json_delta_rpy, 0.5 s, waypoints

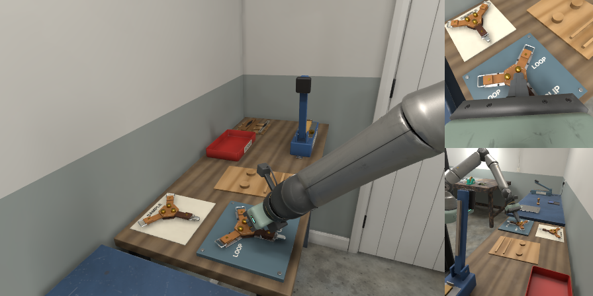R 589 81 49, 57 -35 -74, -52 -85 0, 0. Base. Camera 409 617 516, 39 -82 -41, -91 -41 -5

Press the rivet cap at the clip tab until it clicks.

{"arm": {"position": {"x": 0.1, "y": 1.2, "z": -20.1}, "rotation": {"roll": 0.0, "pitch": 0.6, "yaw": 0.1}}, "base": {"forward": -0.1, "left": 0.0, "turn_left": 0.0}}
